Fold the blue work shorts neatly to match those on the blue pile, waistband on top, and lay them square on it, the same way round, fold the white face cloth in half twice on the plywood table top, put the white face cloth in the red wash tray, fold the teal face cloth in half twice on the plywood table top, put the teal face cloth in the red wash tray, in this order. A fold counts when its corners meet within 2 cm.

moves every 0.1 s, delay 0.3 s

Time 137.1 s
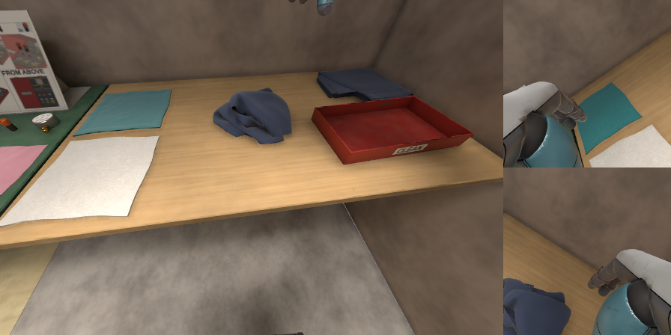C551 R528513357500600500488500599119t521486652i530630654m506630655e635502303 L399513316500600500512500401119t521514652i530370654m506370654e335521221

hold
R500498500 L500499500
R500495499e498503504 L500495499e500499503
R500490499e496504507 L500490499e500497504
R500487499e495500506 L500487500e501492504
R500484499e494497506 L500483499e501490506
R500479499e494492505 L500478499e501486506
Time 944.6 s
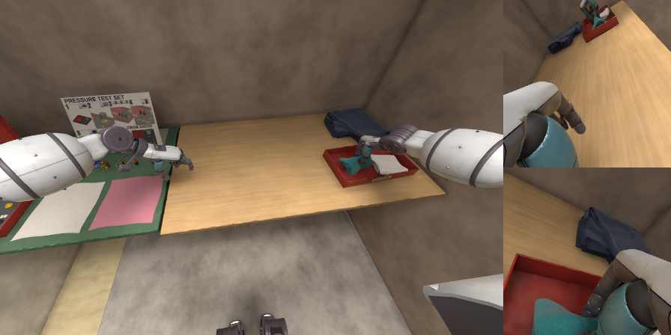C551 R637662399499600500519500598003t512538652i525567655m509556578e667562272 L426649365504600503411504455053t522492654i521391655m509446593e343569261

R499505502
R500506501
R500506501
R500506501
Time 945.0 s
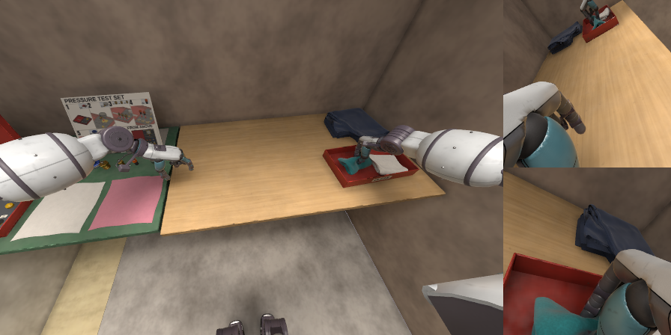C551 R637664400499600500520500598003t512538652i525567655m509556578e666564274 L426649365504600503411504455053t522492654i521391655m509446593e343569261

R500505500
R501505500
R500506499
R500506499
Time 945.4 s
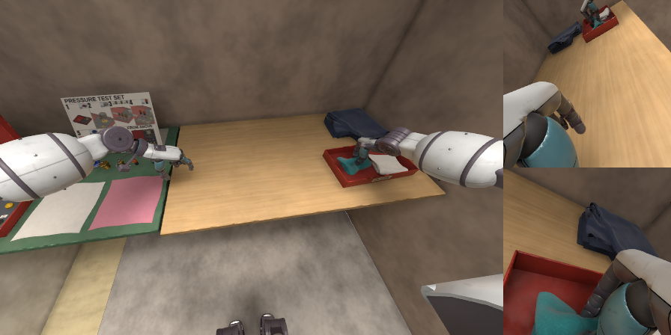C551 R637667401499600500520500598003t512538652i525567655m509556578e665565275 L426649365504600503411504455053t522492654i521391655m509446593e343569261

R500505499
R500505499
R500504499
hold
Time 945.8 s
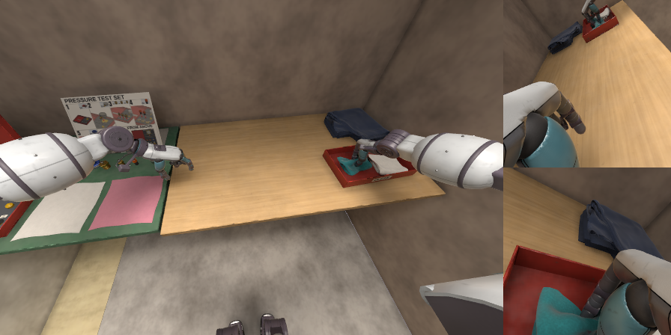C551 R637669400500600500520500598003t512538652i525567655m509556578e665566275 L426649365504600503411505455053t522492654i521391655m509446593e343569261

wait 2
R500501500t510512498i502492497m500500502
R500500500t509498500i499509500m500499506
R500499500t509484501i497526501m500499511
R500499500499499499500t508481501i496529500m500501509
Rt504481500i497526499m500500503
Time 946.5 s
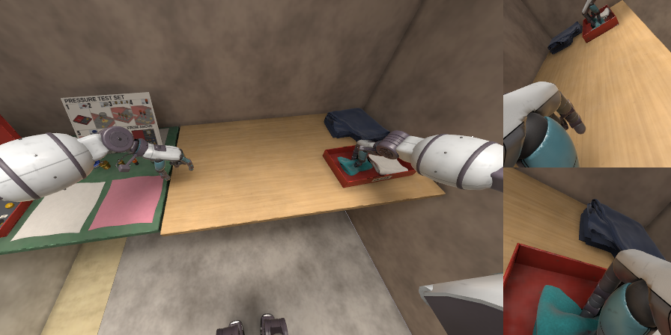C551 R637670400500600500520500598003t513538652i525567655m509556579e665566275 L426649365504600503411505455053t522492654i521391655m509446593e344569261

R500500500500500500500t502486499i498517498m500500503
Rt500496500i499510498m500499504
Rt499501500
Rt499506500i500502500
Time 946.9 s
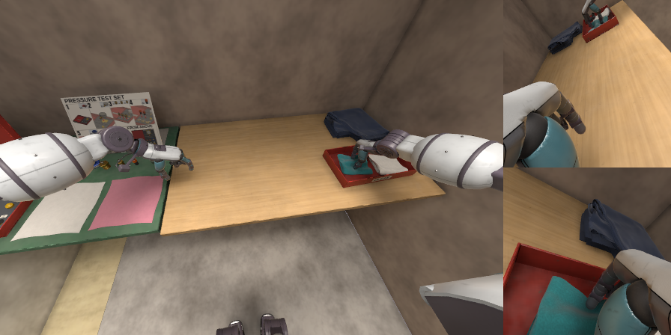C551 R637669400500600499519500598036t522520653i522596655m509556589e665566275 L426649365504600503411504455053t522492654i521391655m509446593e343569261

Rt500511499i501491501m500500499
Rt501517498i502482500m500499496
Rt502523496i503475498
Rt501518497i502481498m500500496
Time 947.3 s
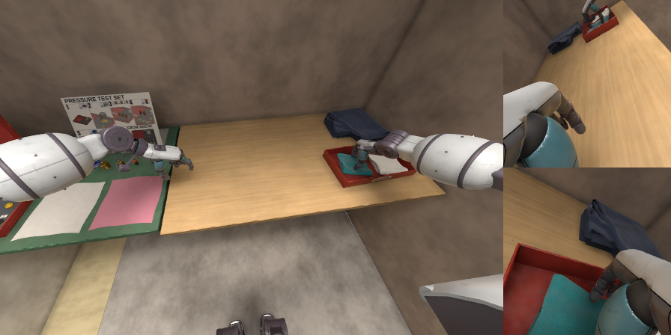C551 R637669400500600500519500598043t521517653i521606653m509554593e665566275 L426649365504600503411505455053t522492654i521391655m509446593e343569261

Rt500509499i500492499m500500496
Rt499501501i499500501m500500496
Rt499498502i499502501m500500496
Rt500498501i500502501m500500496
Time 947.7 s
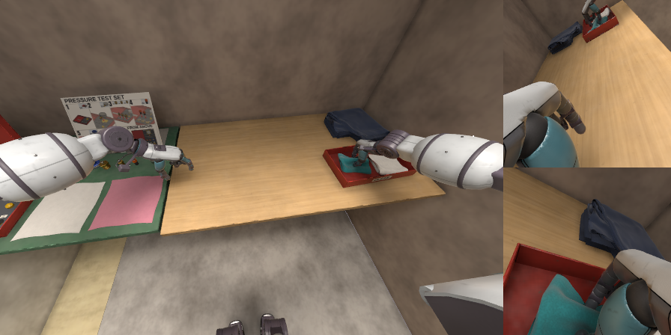C551 R637669400500600500519500598009t523539650i523582652m509554589e665566275 L426649365504600503411504455053t522492654i521391655m509446593e343569261

Rt500498501m500500497
Ri500501501m500501499
Rt500498501i500502501m500501502
Rm500500503
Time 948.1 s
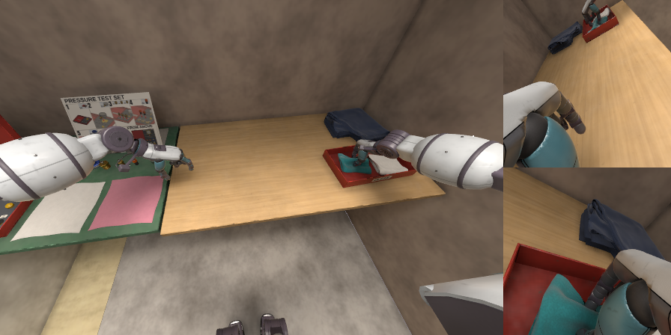C551 R637669400500600500519500598010t522538652i523583653m509554583e665566275 L426649365504600503411505455053t522492654i521391655m509446593e343569261

Rm500500504
Rm500500504
R500499500i499501500m500500504
R500496500
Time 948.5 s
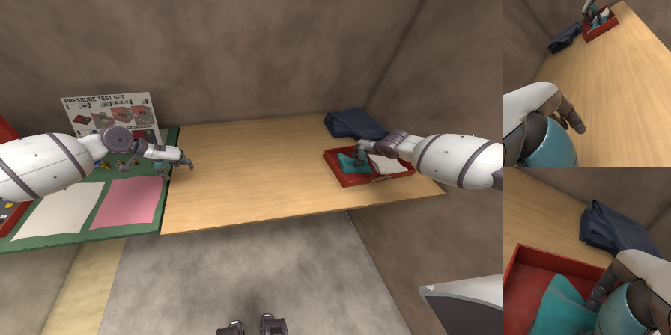C551 R637669400500600500519500598014t522536653i523585654m509554585e665566275 L426649365504600503411505455053t522492654i521391655m509446593e343569261

R500493500t500499500m500500502
R501491500m500500502
R501489501
R501488501t500493500i500501500m500500503
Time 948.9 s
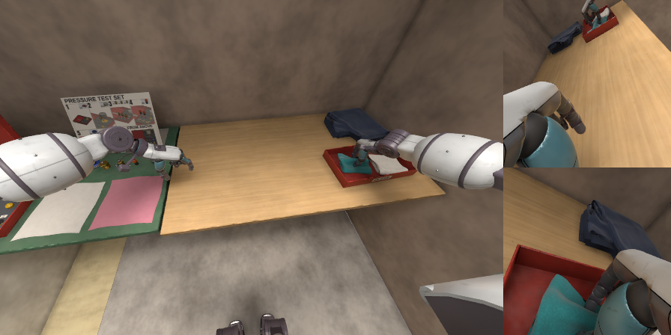C551 R637668400500600500519500598014t522536653i522586654m509554589e665566275 L426649365504600503411504455053t522492654i521391655m509446593e343569261

R500488501t500490500i500504500
R500489501t500488500i499507500
R501490501500498500500t500489500i499510500
R502490501500497500500t500492500
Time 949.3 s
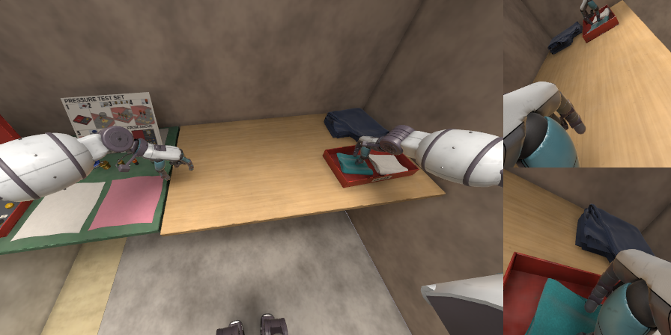C551 R637663400500600500520500598019t521532653i522587655m509554592e666564274 L426649365504600503411505455053t522492654i521391655m509446593e343569261

R504490502500497500500
R505490504500497501500
R506490505500496500500
R507490506500496500500e501493500
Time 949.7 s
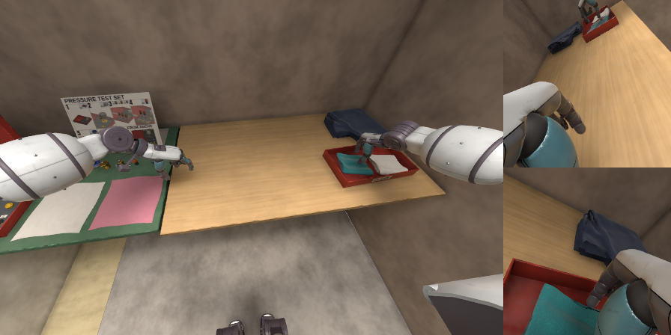C551 R638659401500600500517500599036t521519653i521597655m509554592e667562273 L426649365504600503411505455053t522492654i521391655m509446593e343569261

R508491506500497500500
R509492506500497500500
R509493506500496500500
R509494506500497500500
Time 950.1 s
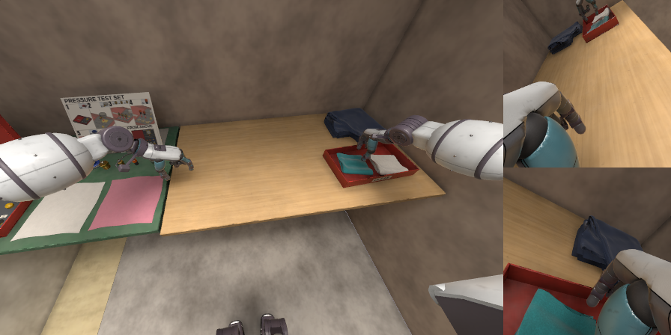C551 R640654403500600500511500599037t521518653i521598655m509554592e667560273 L426649365504600503411504455053t522492654i521391655m509446593e343569261

R507496506500498501500
R506497504500498500500
R504498502
hold
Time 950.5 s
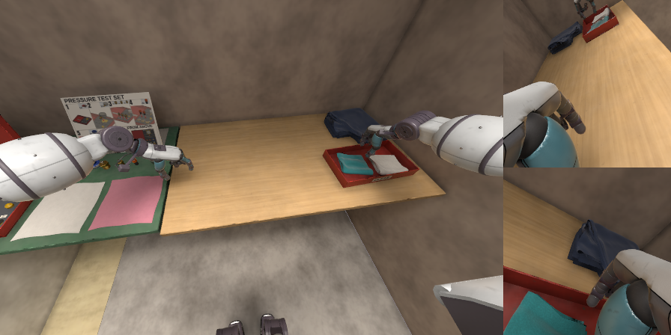C551 R644652405500600500507500600037t521518653i521598655m509554592e667560273 L426649365504600503411504455053t522492654i521391655m509446593e343569261

hold
R500500500500499500500
R500500500500497500500
R500500500500495501500
R500500500500494501500
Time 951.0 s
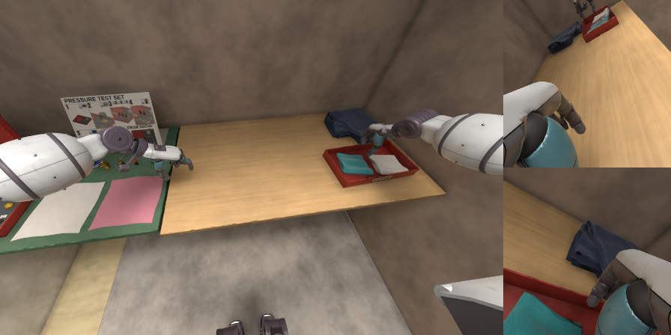C551 R645651406500600500506500600037t521518653i521598655m509554592e667560274 L426649365504600503411504455053t522492654i521391655m509446593e343569261

R500500500500493500500
R499500500500492500500
R498501499500491501500
R499501499500491501500
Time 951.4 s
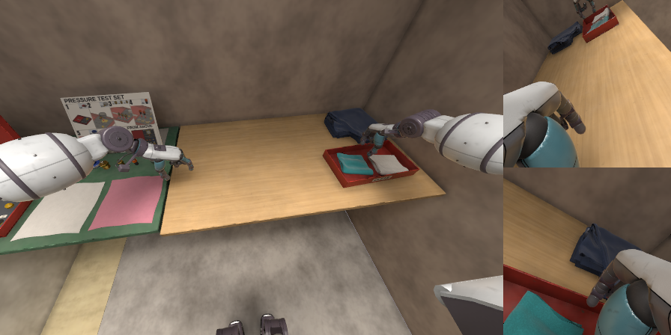C551 R645651406500600500499500600037t521518653i521598655m509554592e667560274 L426649365504600503411505455053t522492654i521391655m509446593e343569260

R499501499500492500500
R499500500500492500500
R499500500500492500500
R499500499500492501500
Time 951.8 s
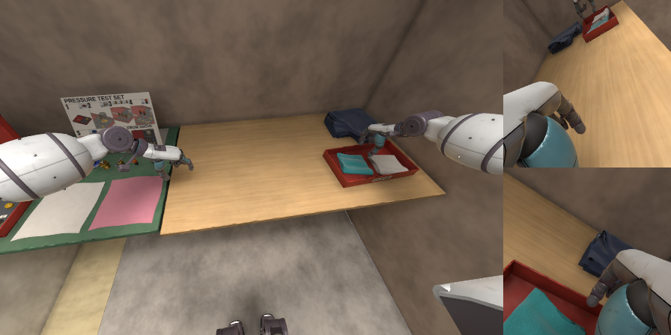C551 R645651406499600500486500599037t521518653i521598655m509554592e667560274 L426649365504600503411505455053t522492654i521391655m509446593e343569261

R499500499500491501500
R499500500500491500500
R499501500500492500500
R499501499500492501500
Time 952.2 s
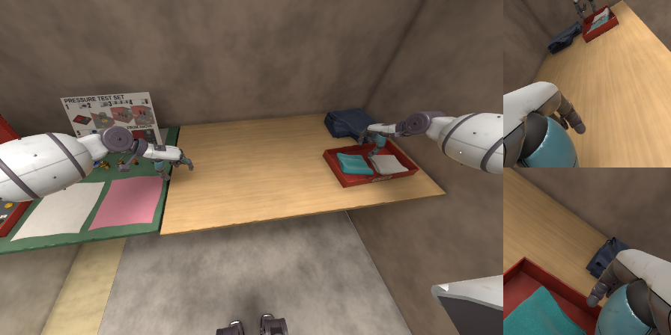C551 R645651405499600500475500597037t521518653i521598655m509554592e666561274 L426649365504600503411505455053t522492654i521391655m509446593e343569260

R499501499500491501500
R499501500500491500500
R499501500500492500500e498500505
R499500499500492501500
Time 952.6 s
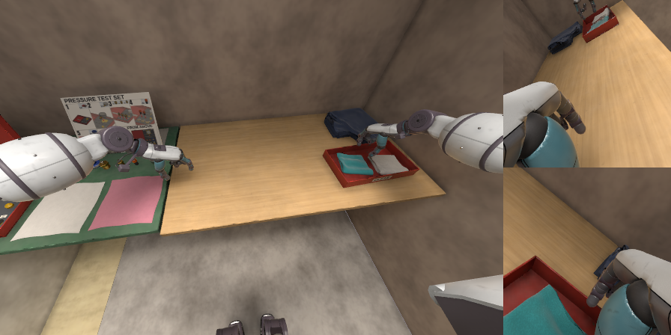C551 R644652405499600500463500593037t521518653i521598655m509554592e666562275 L426649365504600503411504455053t522492654i521391655m509446593e343569260

R500500499500492501500
R499501499500492500500
R499501499499492500500
R499501500499491500500
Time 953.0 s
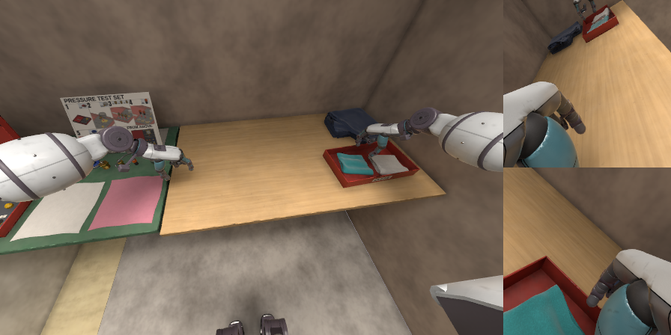C551 R644652405499600500451499587037t521518653i521598655m509554592e665562277 L426648365504600503411504455053t522492654i521391655m509446593e343569260

R499501500500491500500
R499501499500492500500
R499501499500492501500
R499501500500492501500
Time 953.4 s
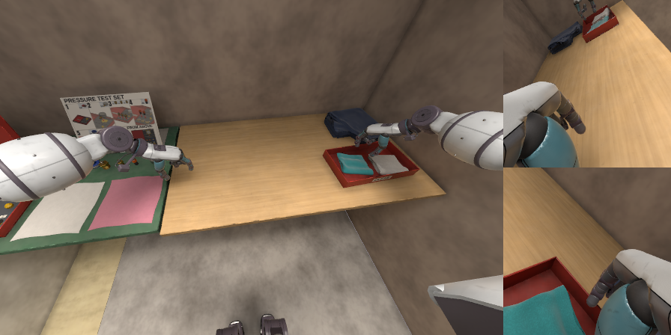C551 R643652404498600499441500581037t521518653i521598655m509554592e663564279 L426648365504600503411504455053t522492654i521391655m509446593e343569260

R499502499500492500500
R499502499500491500500
R500502499500491500500
R500502499499492500500
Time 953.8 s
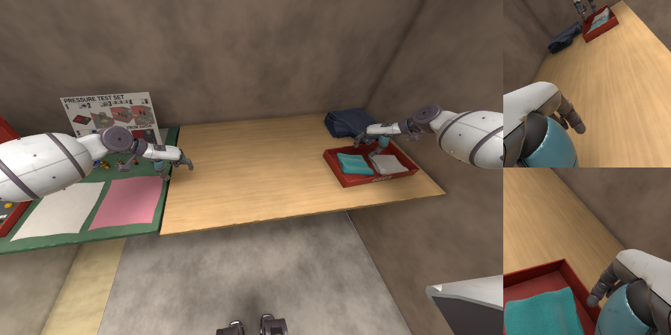C551 R643652404498600500431499573037t521518653i521598655m509554592e662566281 L426648365504600503411504455053t522492654i521391655m509446593e343569260

R499503499499492501500
R499503499500492501500
R499504499500492500500
R499503499500491500500
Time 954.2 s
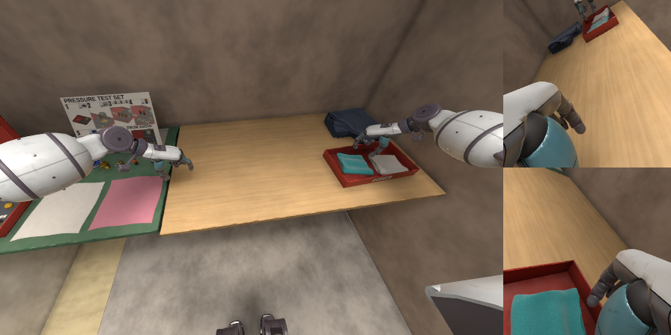C551 R643653403498600499423499563037t521518653i521598655m509554592e660568284 L426648365504600503411504455053t522492654i521391655m509446593e343569260

R498503500500491500500
R500503499500492500500
R499504499499492500500e493501510
R499505499499492500500e492501511
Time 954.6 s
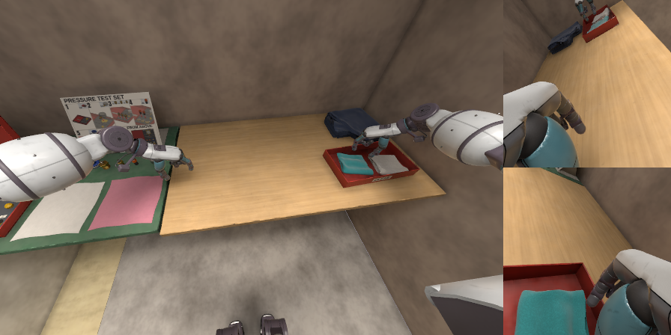C551 R642655403497600499415498553037t521518653i521598655m509554592e658571287 L426648365504600503411504455053t522492654i521391655m509446593e343569260

R499504499500492500500
R499505499500492500500
R499505499500491500500
R499505499500491501500
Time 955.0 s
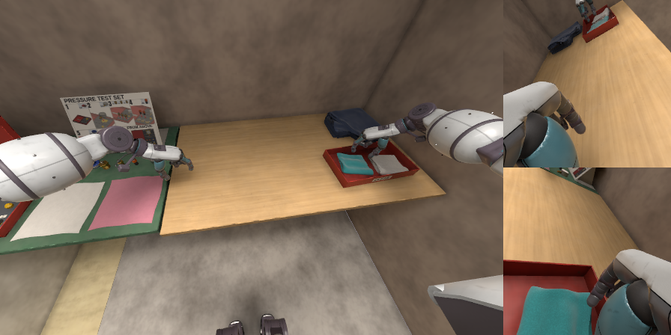C551 R642657403497600498409498542037t521518653i521598655m509554592e655572291 L426648365504600503411504455053t522492654i521391655m509446593e343569260

R499505499499492501500
R499505499499492500500
R499504499500492500500
R499504499500493500500
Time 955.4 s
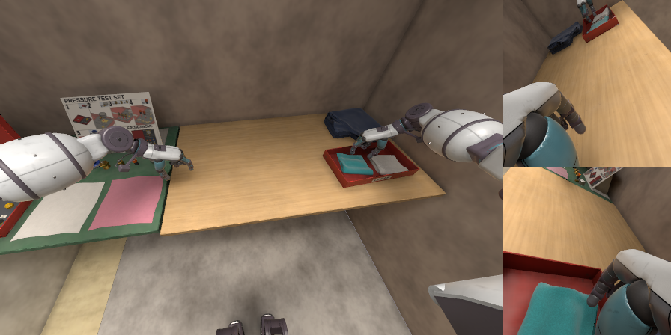C551 R641659402496600498405497530037t521518653i521598655m509554592e652574295 L426649365504600503411504455053t522492654i521391655m509446593e343569261

R500504499500495499500
R500503500500497499500
R500502499499498500500
hold
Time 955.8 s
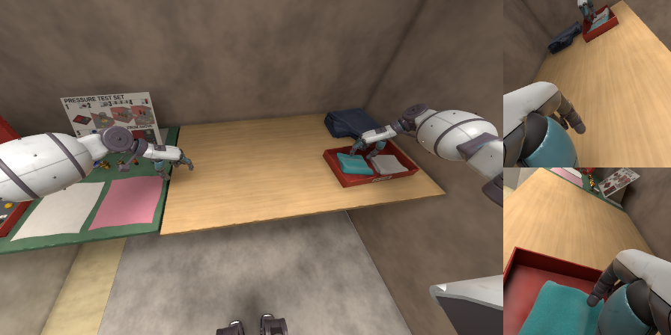C551 R641661401496600498402497519037t521518653i521598655m509554592e648576299 L426649365504600503411504455053t522492654i521391655m509446593e343569260

R500500500500500500500
hold
hold
R500501500
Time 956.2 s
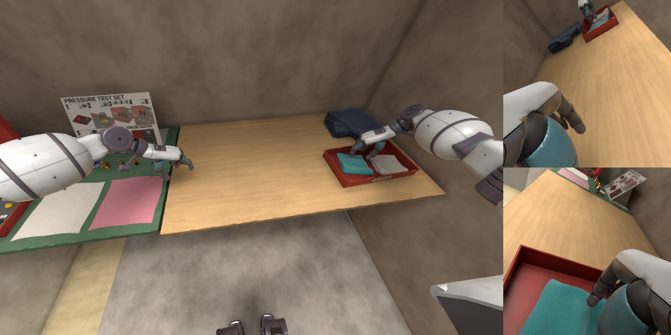C551 R641662401496600497401497516037t521518653i521598655m509554592e647576301 L426649365504600503411504455053t522492654i521391655m509446593e343569261

R500503501
R500503501
R500503500
R500503500
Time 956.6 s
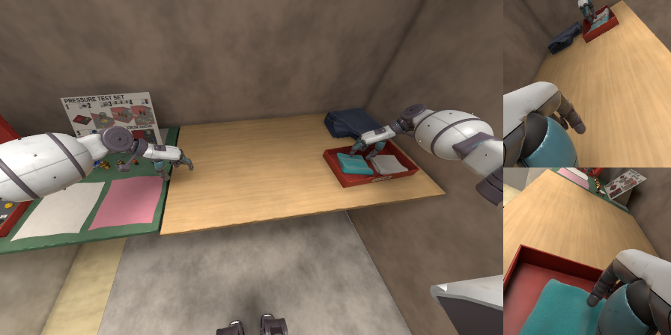C551 R641662401497600497401497516037t521518653i521598655m509554592e647576300 L426649365504600503411505455053t522492654i521391655m509446593e343569261

R500504500
R500503500
R500503500
R499503500
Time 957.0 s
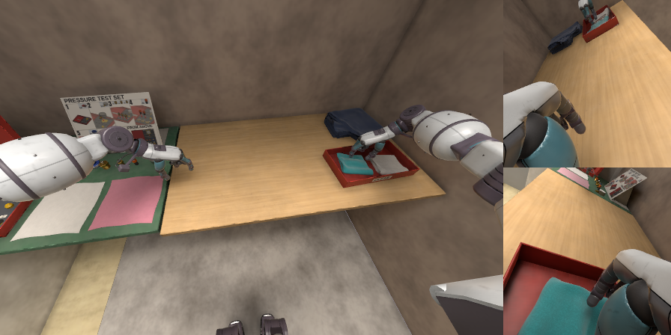C551 R641663401496600497401497516037t521518653i521598655m509554592e646577301 L426649365504600503411504455053t522492654i521391655m509446593e343569260

R499504500
R500504501
R500503501
R500503500
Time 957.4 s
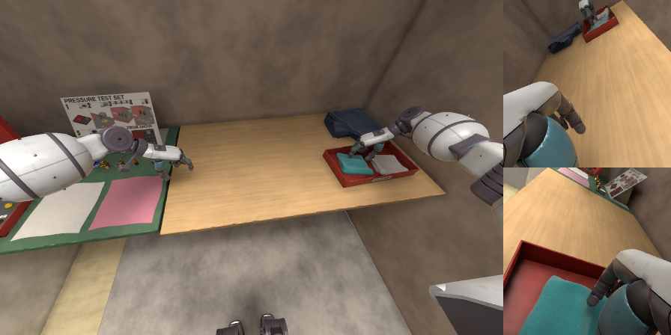C551 R641665401496600497401497516037t521518653i521598655m509554592e646578301 L426649365504600503411504455053t522492654i521391655m509446593e343569260

R500503500500500499500
R500503500
R500503500
R501503500
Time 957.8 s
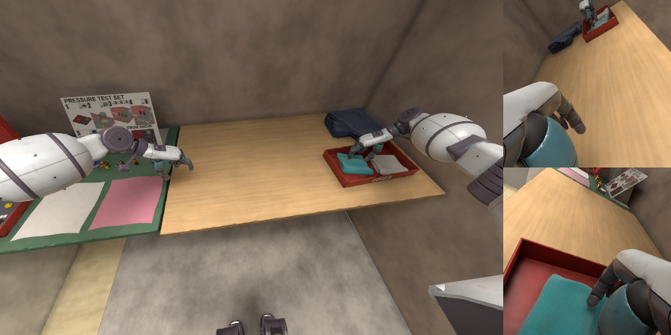C551 R641666401496600497401497516037t521518653i521598655m509554592e645579302 L426649365504600503411504455053t522492654i521391655m509446593e343569260

R501503500
R500503500
R500503500
R500503500
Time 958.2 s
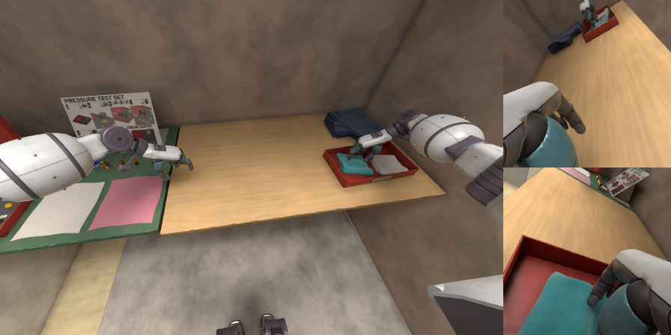C551 R641668401497600497401498516037t521518653i521598655m509554592e644579302 L426649365504600503411504455053t522492654i521391655m509446593e343569261

R500503500
R500504500
R500504500
R500503500
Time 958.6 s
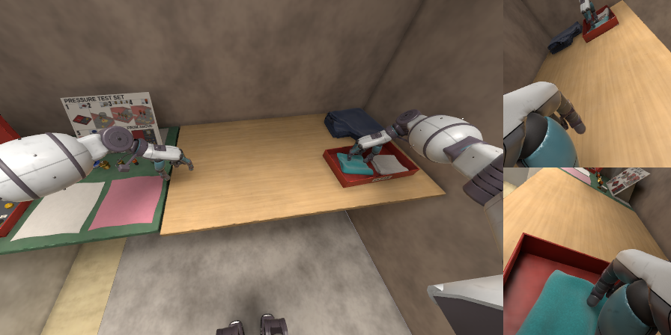C551 R641669401497600497401498516037t521518653i521598655m509554592e644580302 L426649365504600503411504455053t522492654i521391655m509446593e343569261

R500503501
R500503500
R500504500t500499501
R500504500
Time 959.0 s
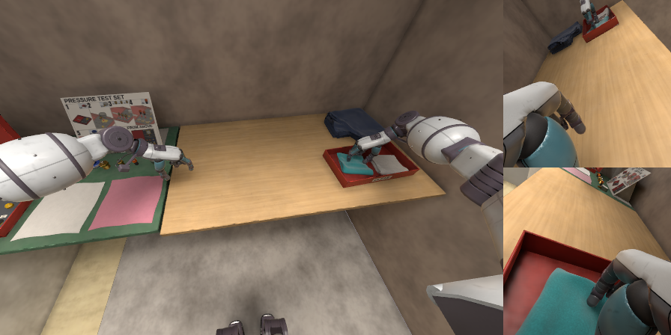C551 R641670401497600497401498516037t521518653i521598655m509554592e643581303 L426649365504600503411504455053t522492654i521391655m509446593e343569260

R500504500i500501500
R500505500
R500505500
R500500500
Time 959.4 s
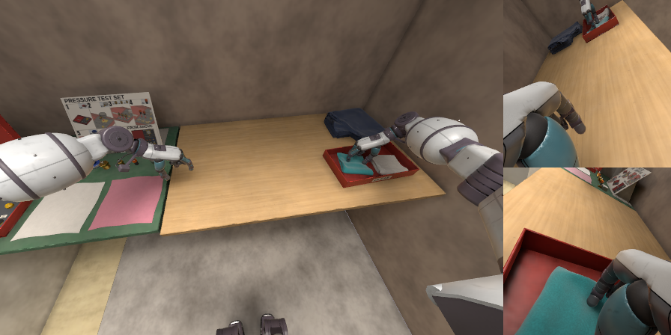C551 R641671402497600497401498516038t521518653i521598654m509554592e642581303 L426649365504600503411505455053t522492654i521391655m509446593e343569261

hold
Rt500499500
hold
hold
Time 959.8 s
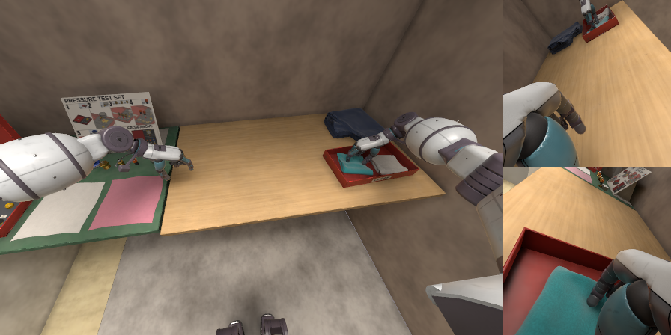C551 R641671402497600497401498516038t521518654i521597654m509554592e642581304 L426649365504600503411505455053t522492654i521391655m509446593e344569261

hold
Ri500502501
R500502500
R500503500
hold
Rt500498499i500502499
hold
